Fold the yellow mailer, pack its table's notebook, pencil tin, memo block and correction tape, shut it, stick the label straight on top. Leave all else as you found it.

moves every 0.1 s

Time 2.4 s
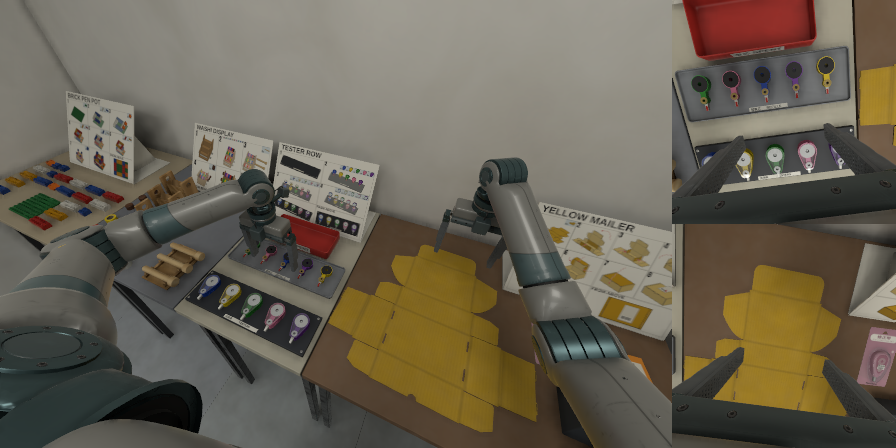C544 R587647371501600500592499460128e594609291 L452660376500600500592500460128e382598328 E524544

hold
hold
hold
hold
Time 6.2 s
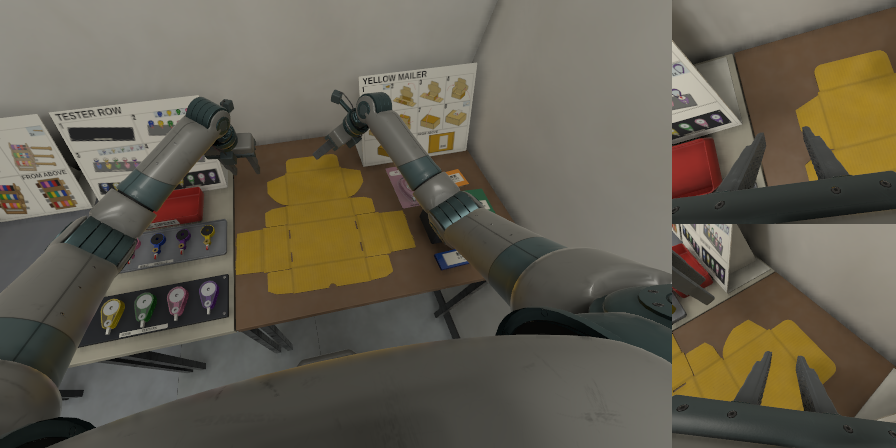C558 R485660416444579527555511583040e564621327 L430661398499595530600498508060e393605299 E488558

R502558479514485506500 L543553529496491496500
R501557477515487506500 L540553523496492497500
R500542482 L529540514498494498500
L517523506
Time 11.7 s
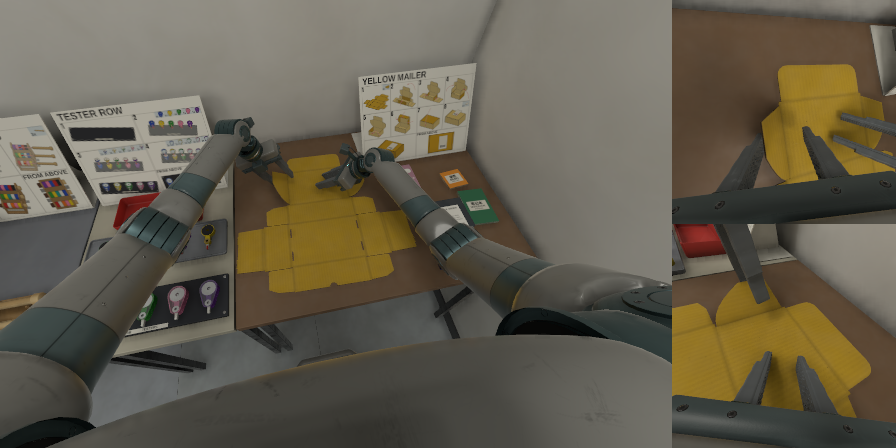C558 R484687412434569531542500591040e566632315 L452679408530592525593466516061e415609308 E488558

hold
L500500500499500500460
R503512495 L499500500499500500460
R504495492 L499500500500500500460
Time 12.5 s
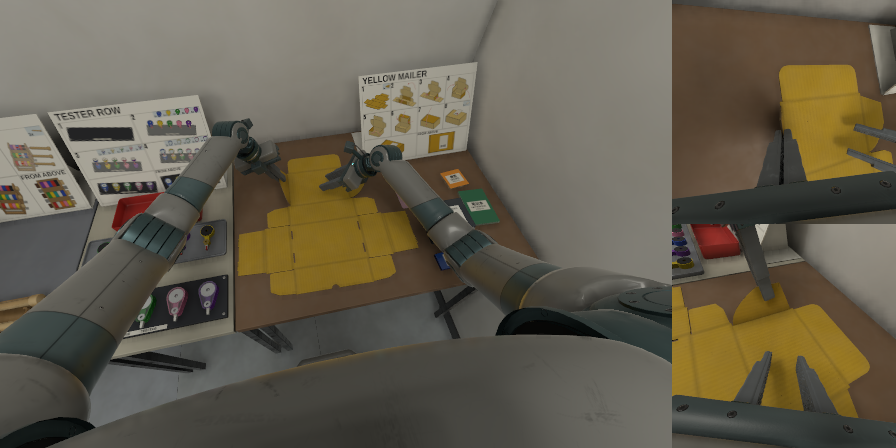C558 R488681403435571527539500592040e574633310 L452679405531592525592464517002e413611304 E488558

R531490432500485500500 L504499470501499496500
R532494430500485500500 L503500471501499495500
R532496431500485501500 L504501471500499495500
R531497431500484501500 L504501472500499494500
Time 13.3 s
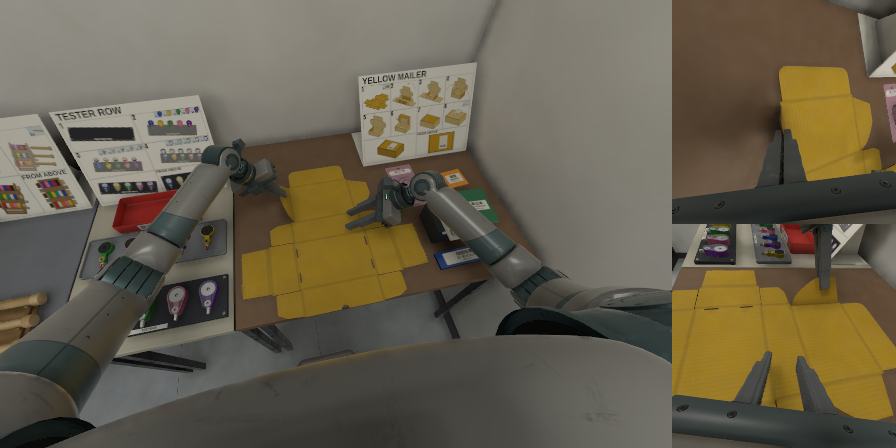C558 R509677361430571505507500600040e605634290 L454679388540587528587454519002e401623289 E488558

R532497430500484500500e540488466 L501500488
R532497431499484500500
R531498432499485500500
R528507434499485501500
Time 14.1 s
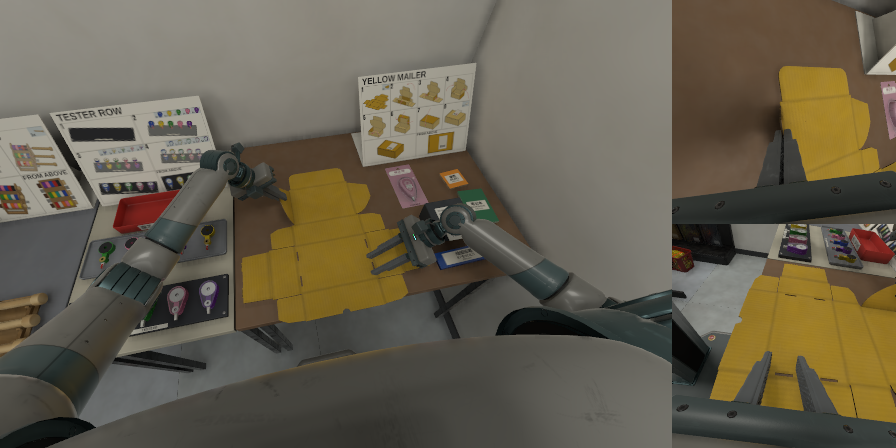C558 R524681327430571486480500598040e625627272 L454680387541587529586453519002e399624287 E488558

R501501496
hold
hold
hold
R499499501 L499499501 B498500500
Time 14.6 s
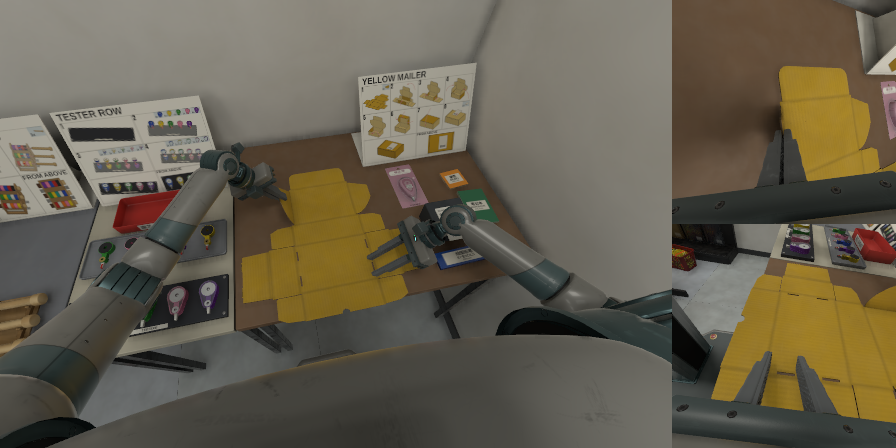C558 R524682327431571485479500598040e626626272 L454680387541587528586453519002e399624287 E488558

R498499505 L498499504 B495500500
R497499508 L498499508 B491500500
R497499511 L497499511 B488500500
R497499514 L497499513 B487500500
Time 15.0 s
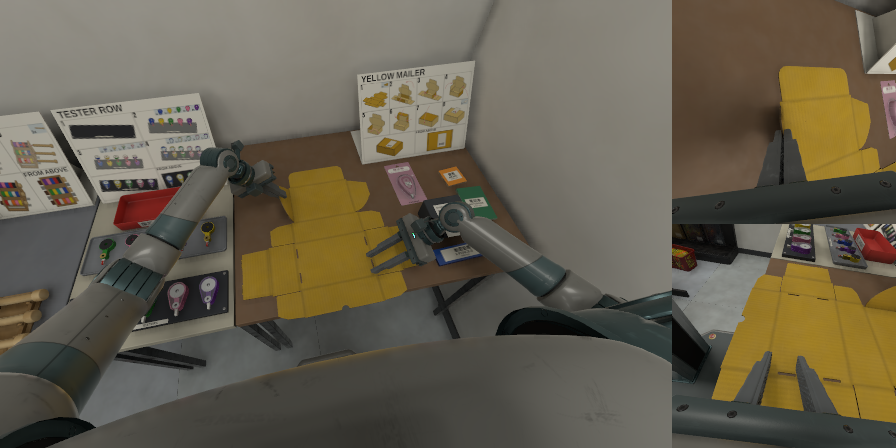C558 R524682329431571485479500598040e625627273 L454680389541587529586453519002e400623288 E488558

R496499515 L496499514 B487500500
R496499515 L496499515 B488500500
R496499514 L496499513 B490500500
R497499509 L497499509 B494500500
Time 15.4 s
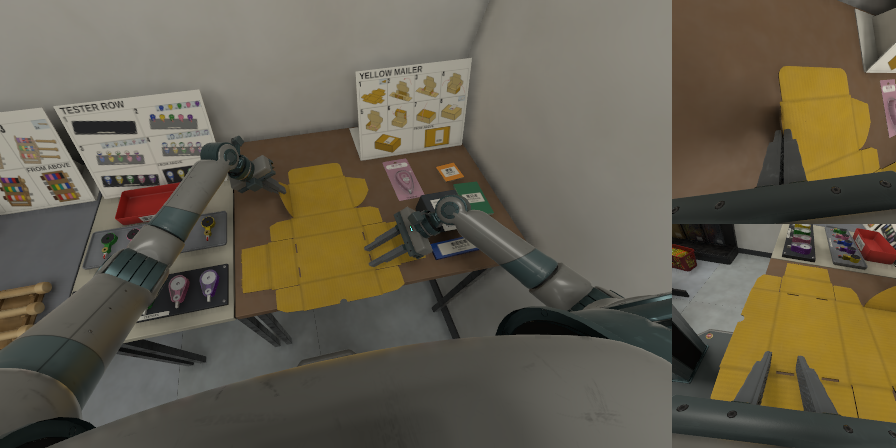C558 R523682334431571485479500598040e622628277 L453680394541587528586453519002e403621292 E488558

hold
L498499503500500500500
hold
R499499499
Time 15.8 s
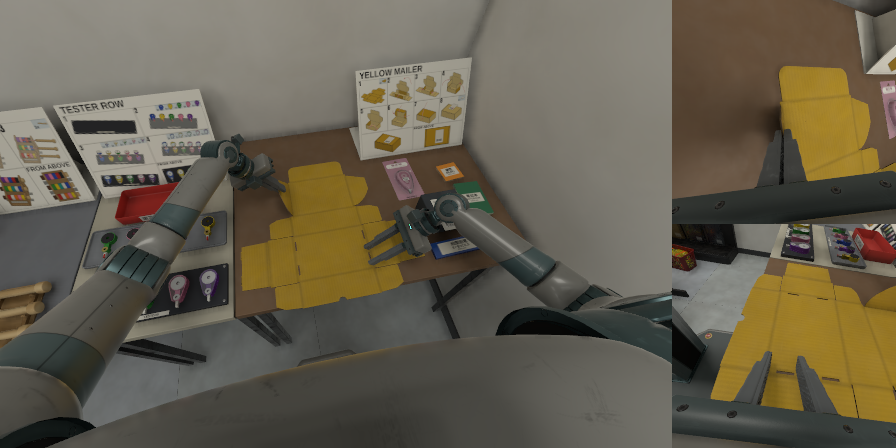C558 R522682335431571485479500598040e622628278 L453680395541587528586453518002e403620293 E488558

hold
hold
hold
hold
R498505500 L498499499500500499500
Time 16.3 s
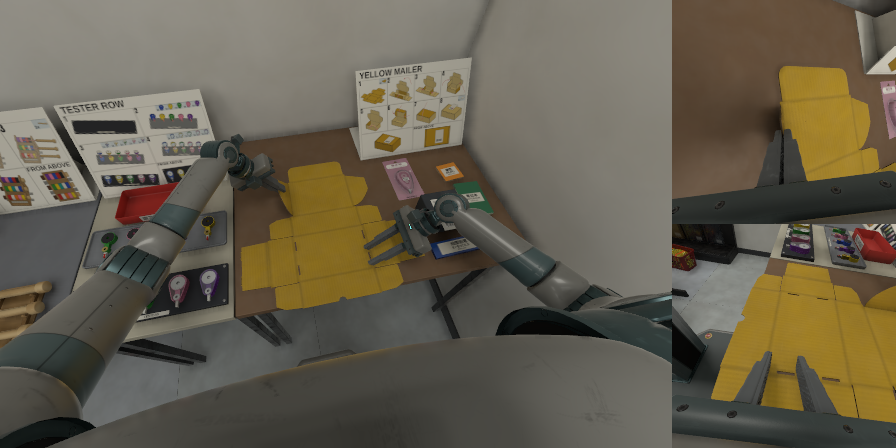C558 R522682335431571485479500598040e622628278 L453680395541587528586453519002e403620293 E488558

R498510501 L496498498
R498514501 L496498498501500499500
R499516500
R499517500
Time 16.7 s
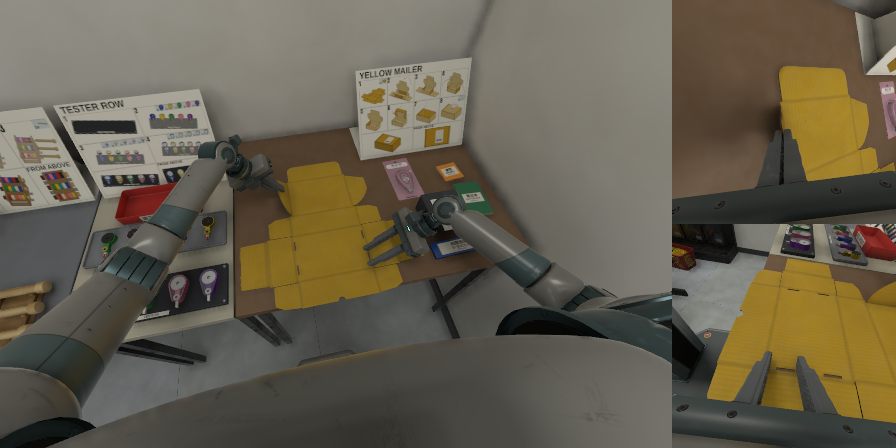C558 R522685336431571485479500598040e620629278 L452680395542586529586452518002e403620293 E488558

R499517499 L500497499
R499512499 L500491497506500501500
L501483494511501501500
L500478491516501497500
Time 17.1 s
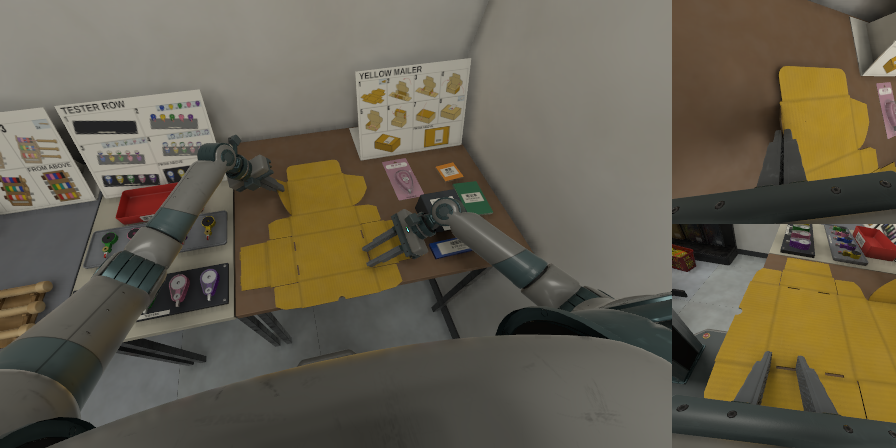C558 R522687337430570485479500598040e619630279 L452678395541585532586452517002e401622291 E488558

L498475489519502493500
L498474487521504490500
L498474486523505489500
L499474484524505490500
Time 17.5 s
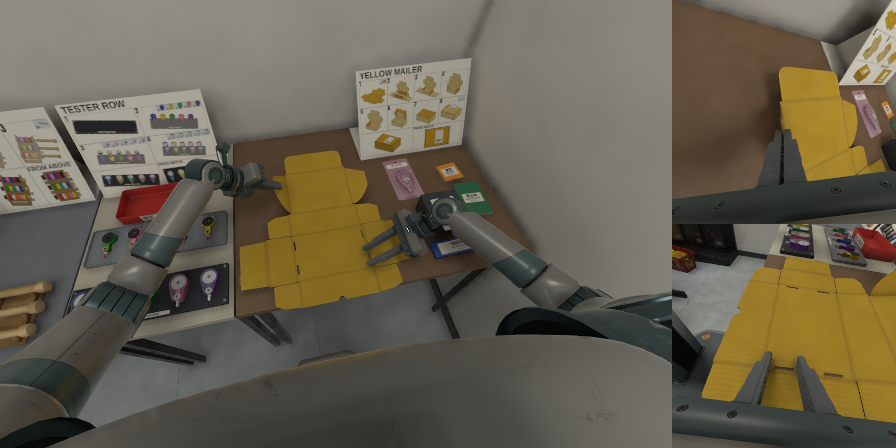C558 R522687337429569485479500598040e619630279 L451671392547574548583445505002e394629277 E488558

L500474482524506490500
L501474481524506491500
L501474479524507492500
L502476478524508492500
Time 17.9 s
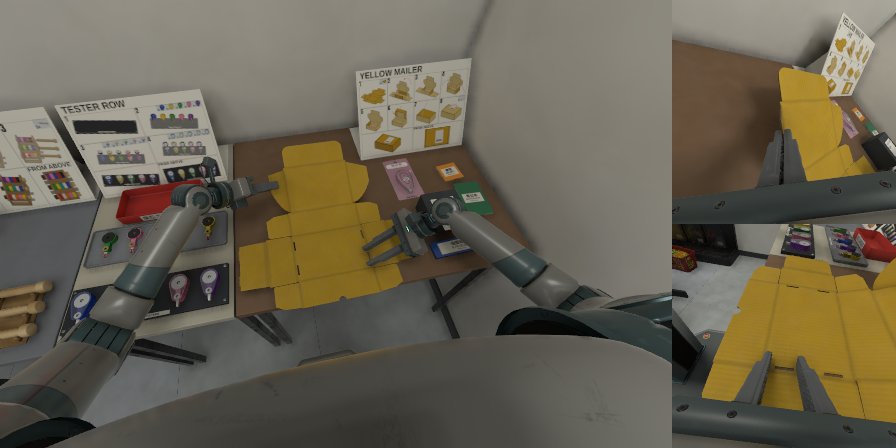C558 R522687337429569485478500598040e619630279 L451663387557552564577439482002e389634262 E488558

L503477477524509492500
L503479476523510493500
L503481475523511494500
L504482475523511495500
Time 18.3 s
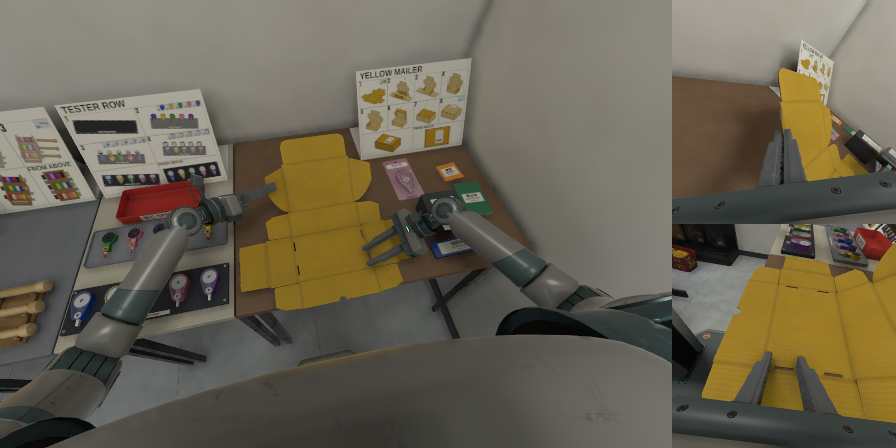C558 R522687337430569485478500598040e619630280 L451657381564533569571441462002e386636251 E488558

L504484474523512495500
L504485473523512496500
L505486472523513496500
L505487471523513497500
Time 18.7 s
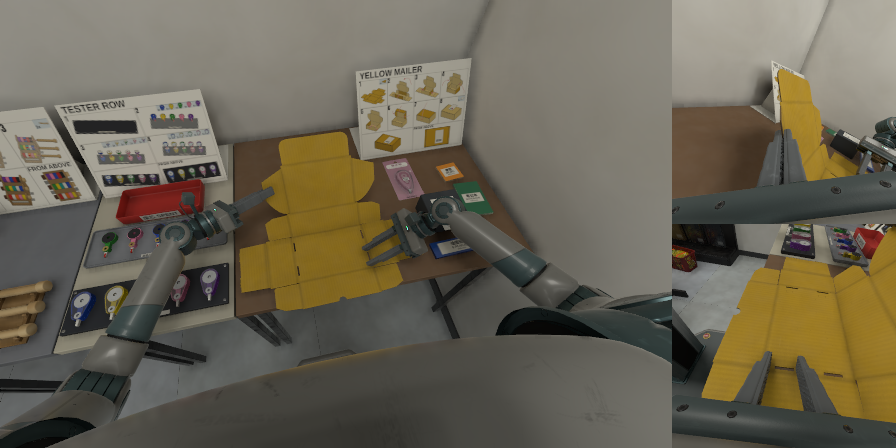C558 R522687337429569485478500598040e619630280 L452651373574510567562452438002e392642243 E488558

L506489471523514498500
L506491471524514499500
L506492471524515500500
L507494471523515501500
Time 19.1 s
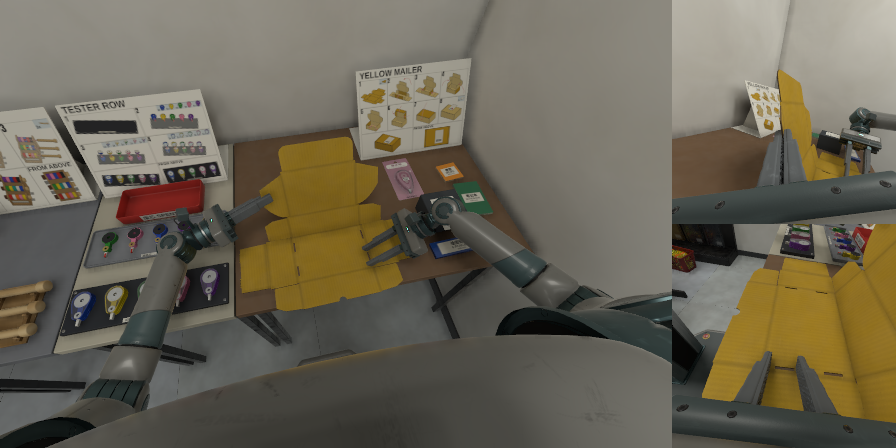C558 R522687337429569485479500598040e619630280 L453648364582493557553469421002e400646241 E488558

L507495471523516502500
L507497471522516503500
L507498471522516504500
L507500471522516504500
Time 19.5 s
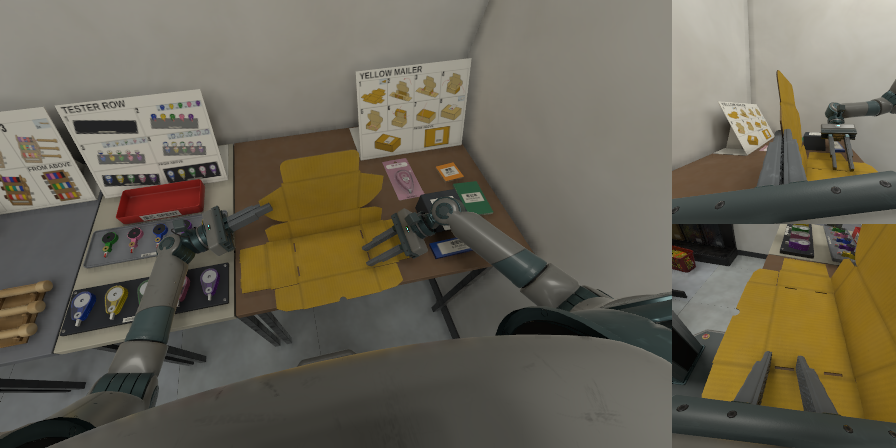C558 R522687338429569485479500598040e619630279 L454647356589482541540492409002e402646244 E488558

L507502471522516505500
L508503471522516506500
L508504472521516507500
L508506472521515508500
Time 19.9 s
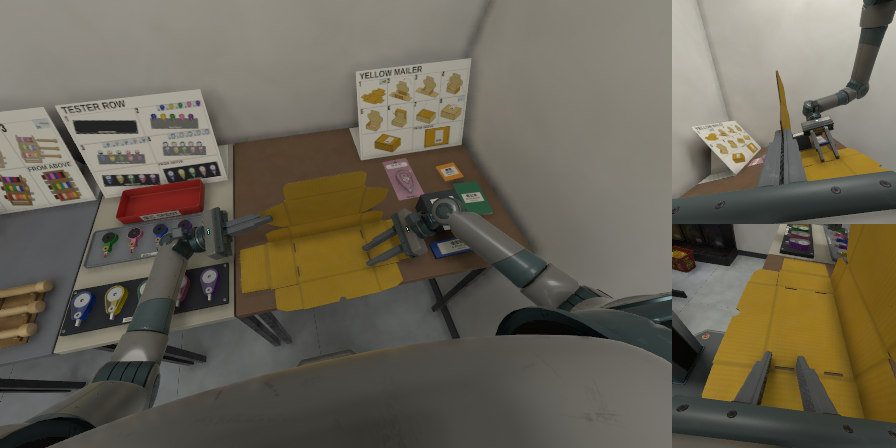C558 R522687338429569485479500598040e619630279 L456647347595480523526516405002e402645249 E488558

L508508473521515509500
L508510473521515510500
L508511474520515510500
L507513474520515511500e490492513
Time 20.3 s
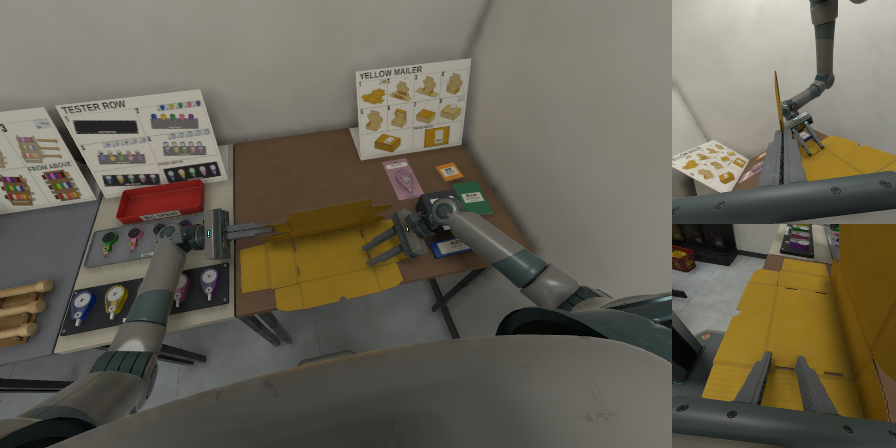C558 R522687338429569485479500598040e619630280 L458649340599485507512536408002e400643253 E488558

L507515475520514512500e489492510
L507516476520514512500
L507518477520513513500
L507519478520513514500
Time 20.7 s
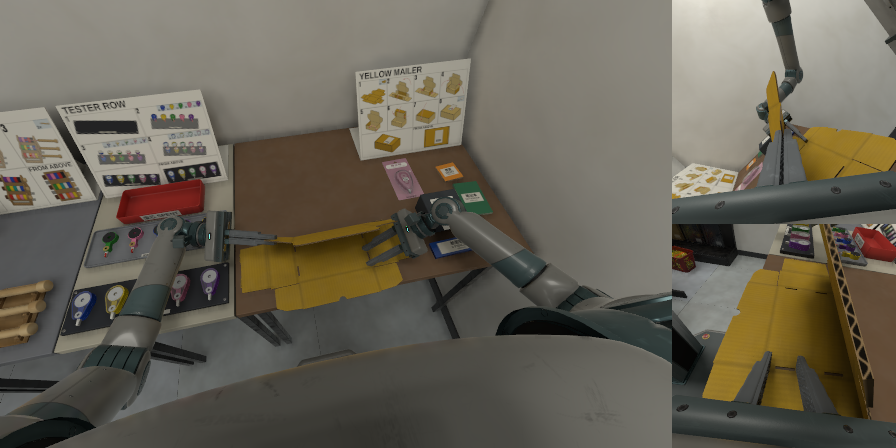C558 R522687338429569485479500598040e619630280 L460653332599500490492558419002e397641255 E488558

L507521479519512515500
L506521480519512515500
L506522481519510515500
L504517487514508511500
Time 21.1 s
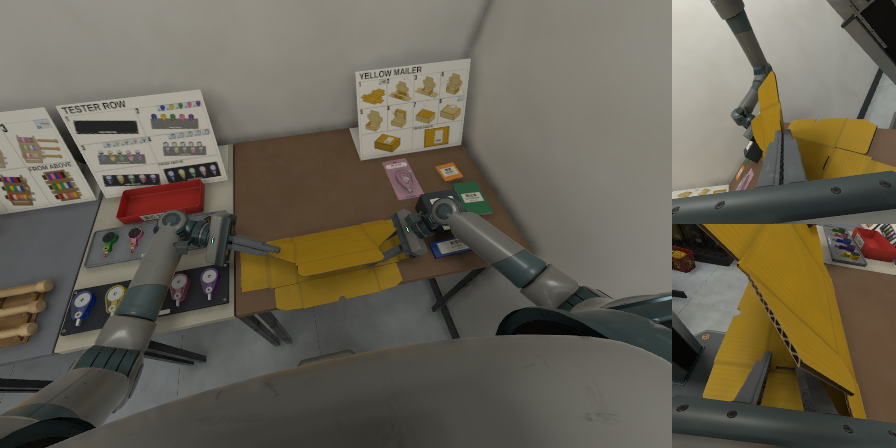C558 R522687338429569485479500598040e619630280 L462658325596518481474571434002e394640254 E488558

hold
L501508497
hold
hold
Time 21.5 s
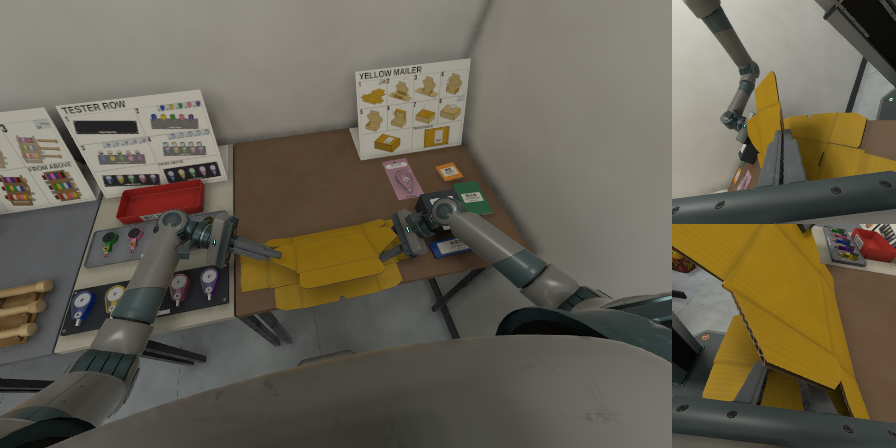C558 R522687338429569485479500598040e619630280 L463660324595524480469574441002e393640253 E488558

hold
hold
L500504500499502502500
hold
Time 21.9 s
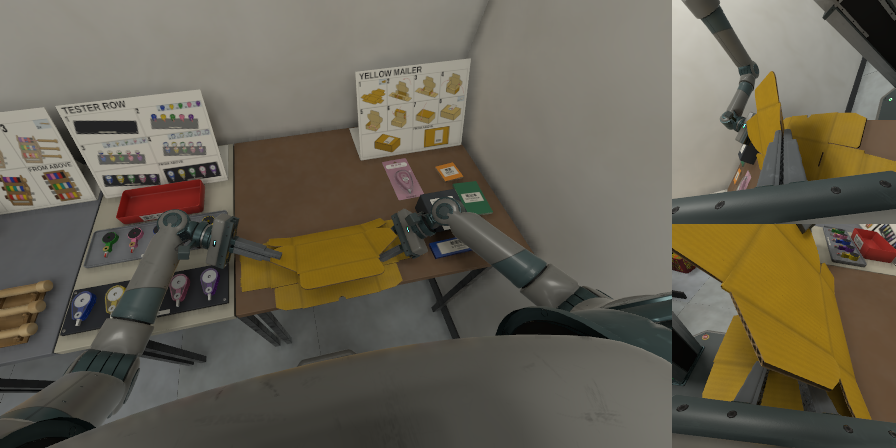C558 R522687338429569485479500598040e619630280 L463660323595524480468574441002e393640253 E488558

L499500505495501499500
L497494511489498495500
L495488517483496491500
L495484521480493489500
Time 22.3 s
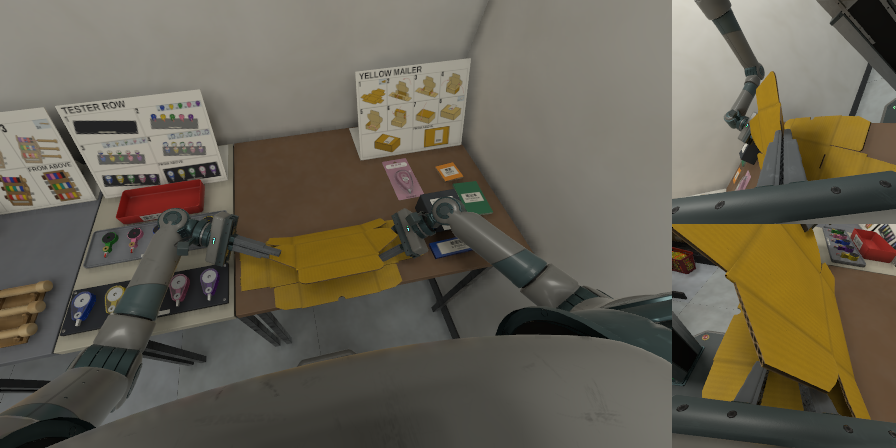C558 R522687338429568485479500598040e619630280 L462658325596518479472570435002e394640255 E488558

L494483523479492488500
L494483524478491488500
L494485525478490489500
L494486525478490489500
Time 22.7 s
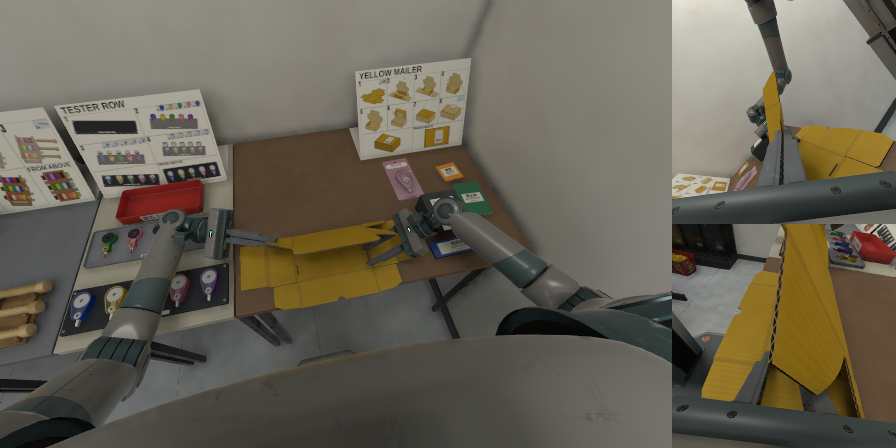C558 R522687338428568485479500598040e619630279 L460654331599503484485559420002e396640258 E488558

L494488526477490490500
L494489527477490491500
L494491527477490492500
L494493527477490493500
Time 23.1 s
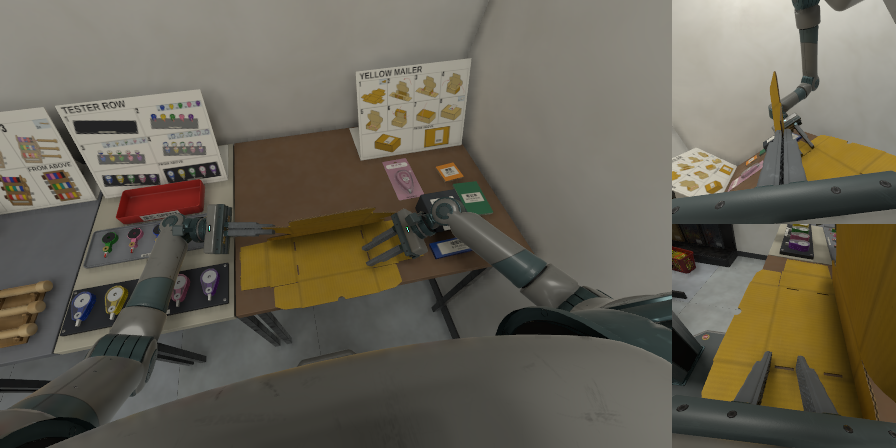C558 R522687337429569485479500598040e619630279 L458649340599488497501537407002e399640260 E488558

L495494526476491494500e501501500
L495496526475491494500e499500499
L495498526475492495500e499500499
L495499526475492495500e499501498
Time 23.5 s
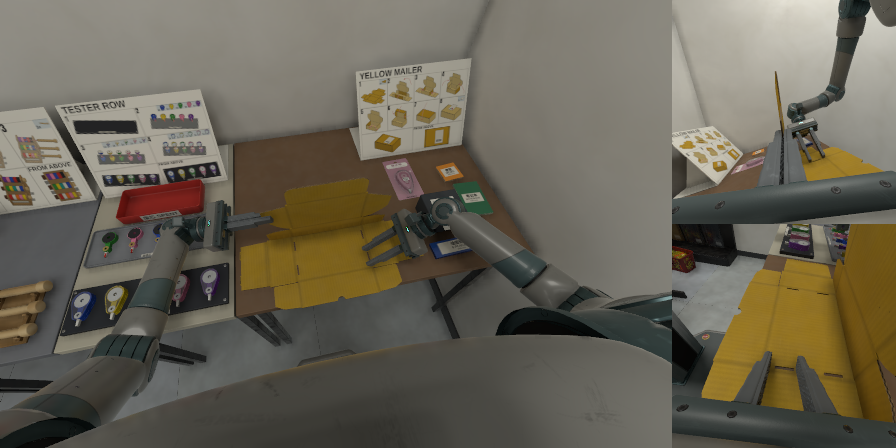C558 R522687337429569485479500598040e619630279 L456647348598481510512512401002e400641259 E488558

L495500526475492496500
L495502525474492497500
L495503525474493497500
L496504525474493497500
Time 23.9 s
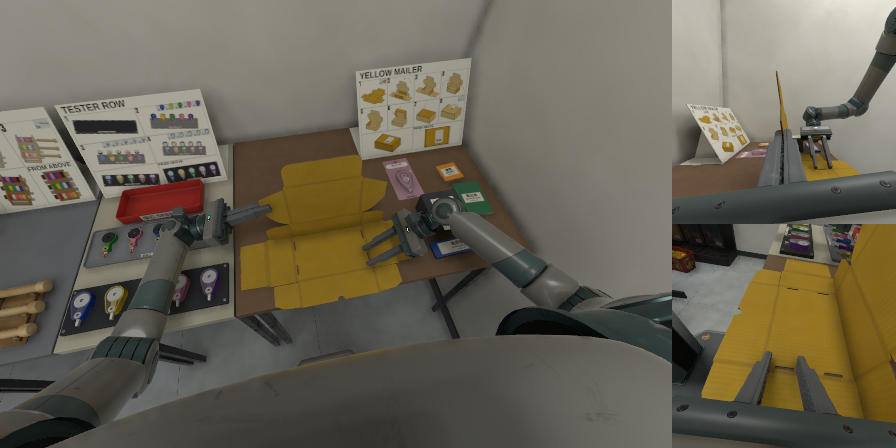C558 R522687337429569485479500598040e619630279 L455647356596480522520489403002e400641259 E488558

L496506525474493498500
L496507524474493498500
L496508523473493499500
L496509523473494499500
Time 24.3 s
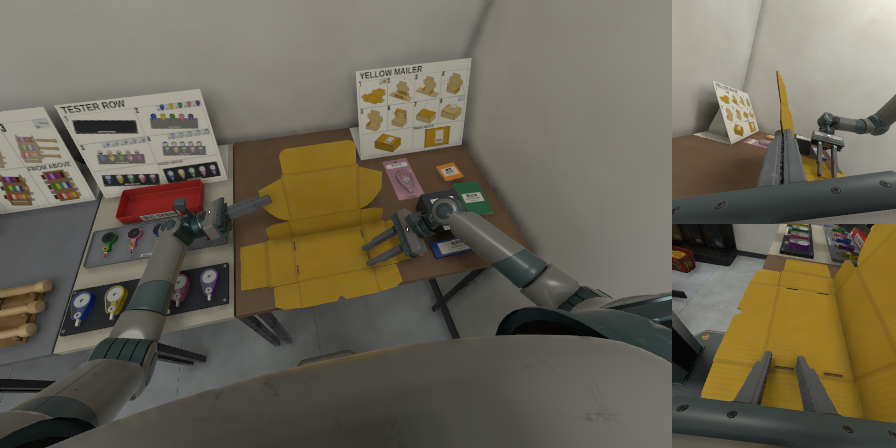C558 R522687337429569485479500598040e619630279 L453648364593484534527464411002e399641258 E488558

L498508518478496499500
L500505511486498500500
hold
hold
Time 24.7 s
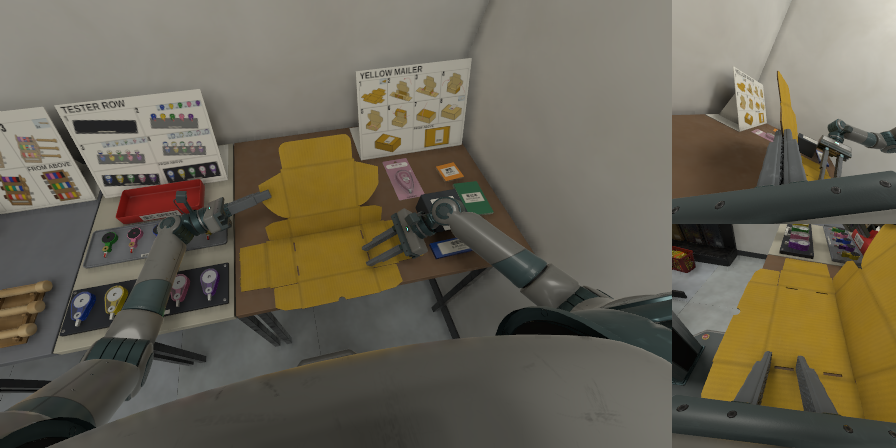C558 R522687337429569485479500598040e619630279 L451650370590490542531446422002e398640258 E488558

hold
hold
L502501498498501500540
L502501498498501500540
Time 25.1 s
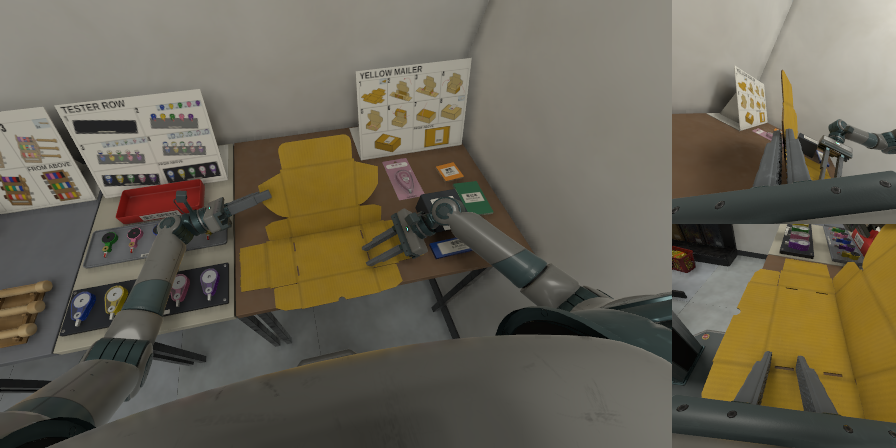C558 R522687337429569485479500598040e619630279 L452650369590491543531446422023e398640258 E488558

L501500499498501500522
L501500499499501500500
L497500499
L485499497499500501500
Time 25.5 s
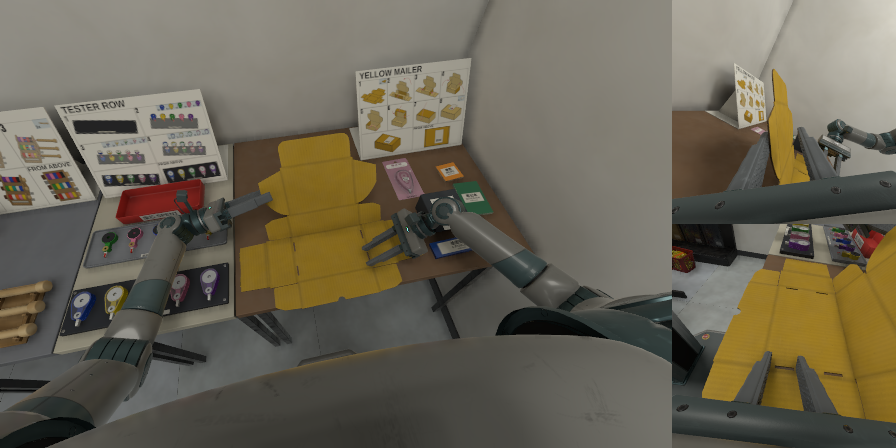C558 R522687337429569485479500598040e619630279 L452650369590491542531445423045e397640258 E488558

L471498494498499501500e481493493
L461498493497498501500e476491489
L461498492497497501500
L472498495
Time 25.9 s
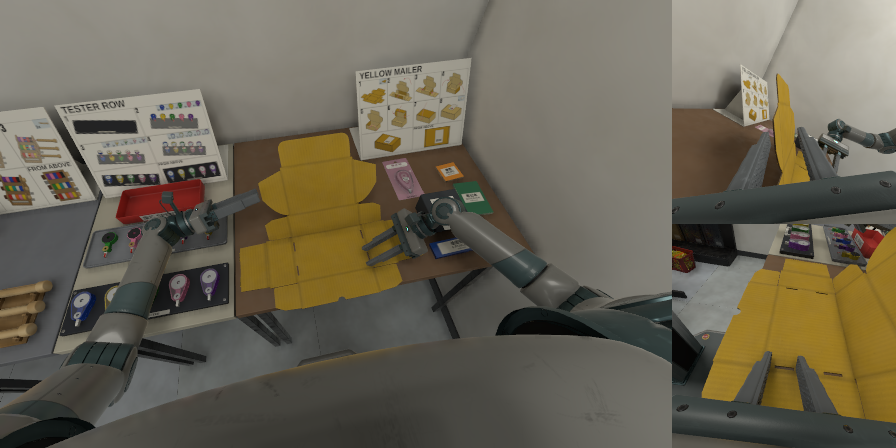C558 R522687337429569485479500598040e619630279 L442650367590494544533443425045e391638255 E488558

hold
L495499499
hold
hold
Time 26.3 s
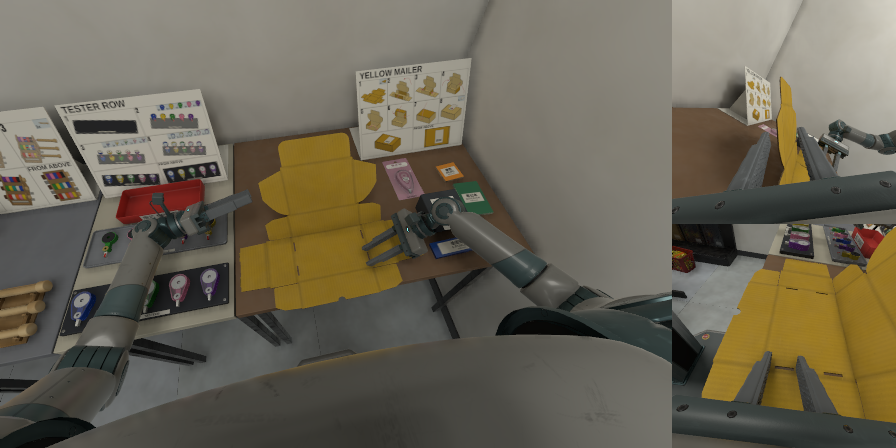C558 R522687337429569485479500598040e619630279 L438650367589494545534442425045e389637254 E488558

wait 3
L501500500
L501500501
hold
hold
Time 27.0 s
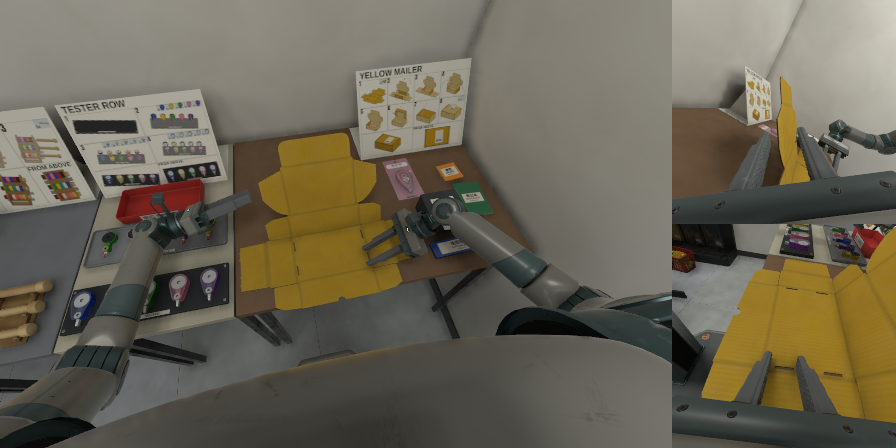C558 R522687337429569485479500598040e619630279 L438650367589494545534442425045e389637254 E488558

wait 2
L501500499499501500500
L503502499497502501500
L505504498494503502500e501499504
L508507497491504503500e503500505
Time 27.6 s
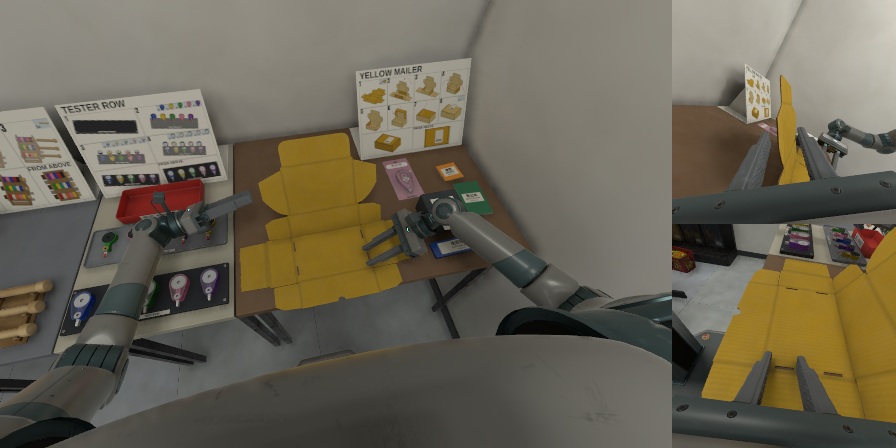C558 R522687337429569485479500598040e619630279 L439650367590496543533441426045e389637255 E488558

L511510495487506504500e506500507
L512514494482507505500e506499510
L512517494478508507500e506499512
L511521494474507509500e507499514
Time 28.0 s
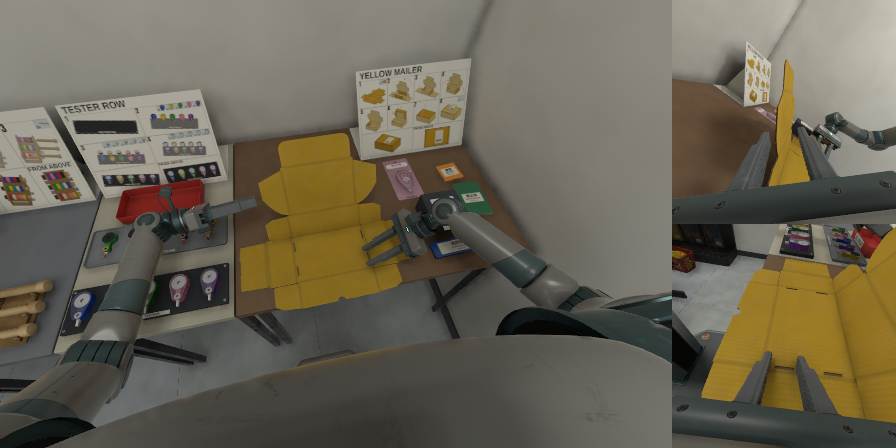C558 R522687337429569485479500598040e619630279 L442655365593507537531431435045e391637257 E488558

L508524494471506511500e508498515
L505526495469503513500e509498516
L500528495467500515500e508497516
L495527497467497516500e508497516
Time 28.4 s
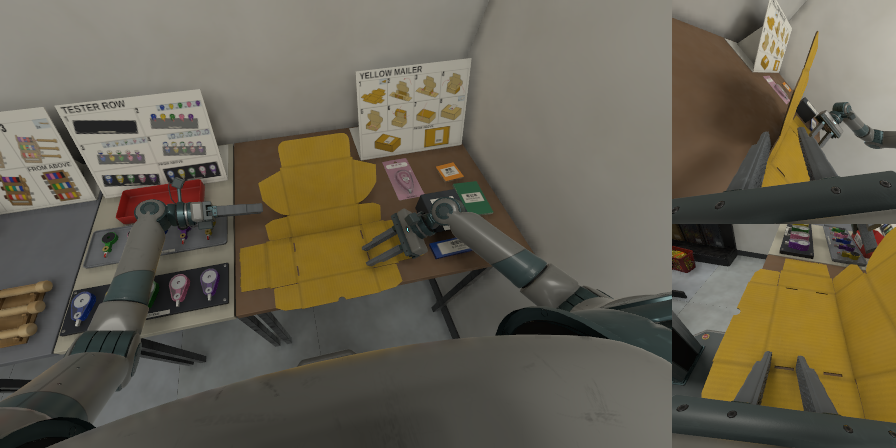C558 R522687337429569485479500598040e619630279 L444662363592528527538417458045e393637261 E488558

L491526498468494516500e508497516
L488524500470492516500e508497516
L486522500472491515500e507497514
L485517501476490513500e507497513
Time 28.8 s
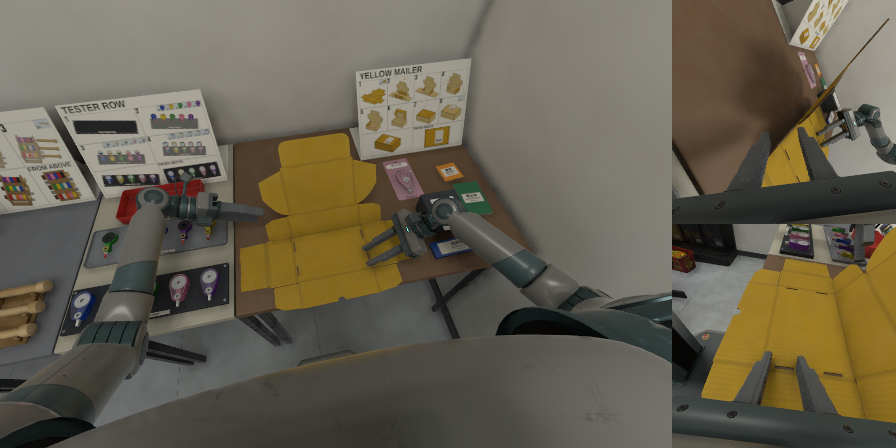C558 R522687337429569485479500598040e619630279 L441670363584551520553416490045e396636266 E488558

L486514501480490511500e506498511
L488510500485492509500e504498508
L491507500490494507500e503499506
L495503500494497504500
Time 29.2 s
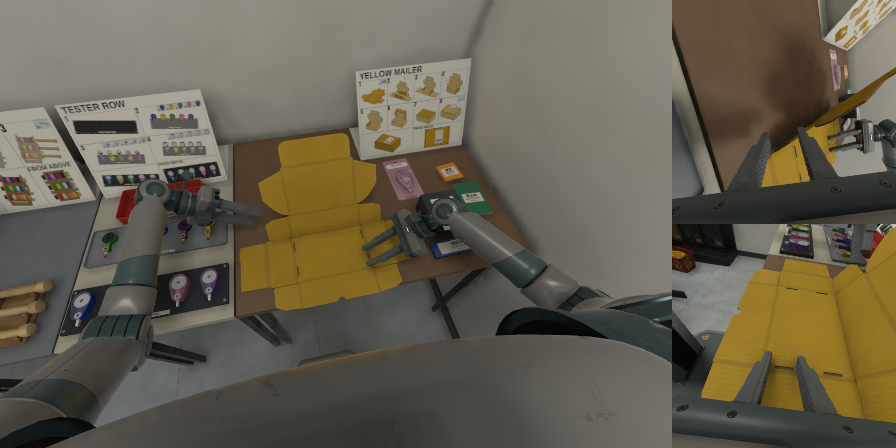C558 R522687337429569485479500598040e619630279 L437674363576562516562422511045e397636268 E488558

hold
hold
hold
L504513497500499500460
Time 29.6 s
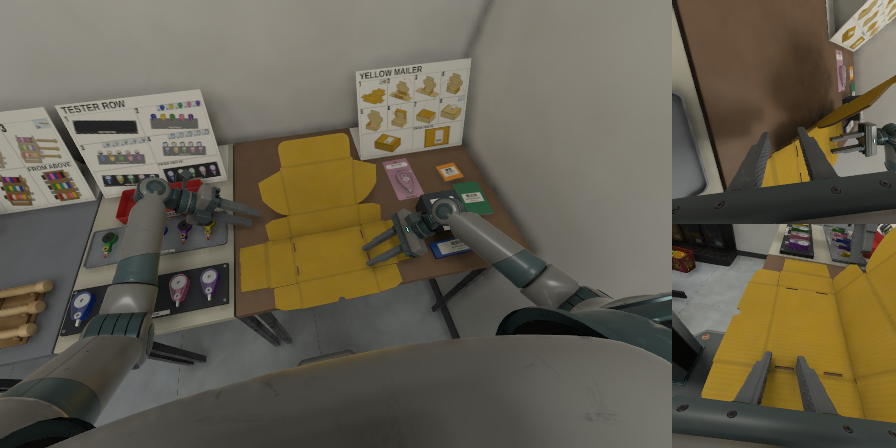C558 R522687337429569485479500598040e619630279 L436674363575564516563423513045e397635269 E488558

L510525494500499500460
L523529493500499500460
L535521493500499501488
L538507486
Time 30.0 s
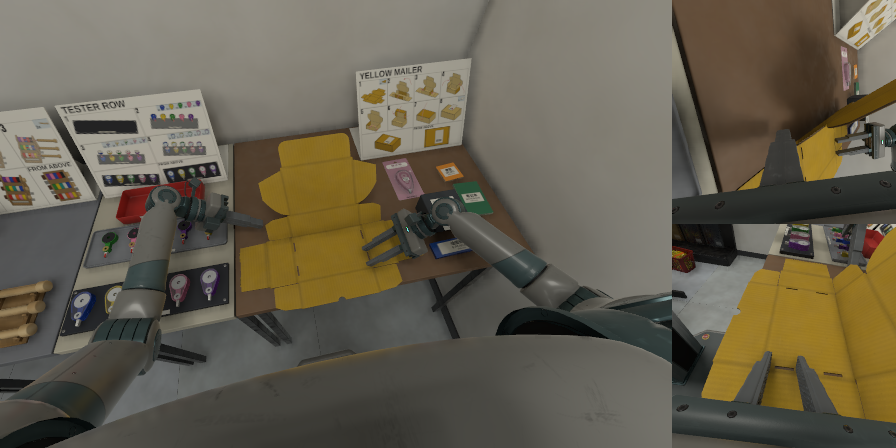C558 R522687337429569485479500598040e619630279 L441682362575564516562423514000e401638266 E488558

L535493477
L530484469502498500500
L529480467505495500500
L533482473509490501500
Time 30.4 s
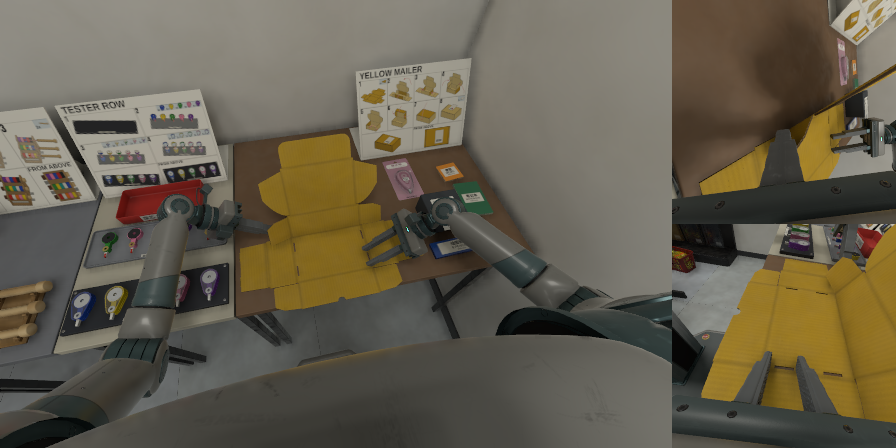C558 R522687337429569485479500598040e619630279 L451679354574565519563424514000e404644257 E488558

L538484483512486502500
L542488496514483502500
L542492509516481502500
L539499521515482502500
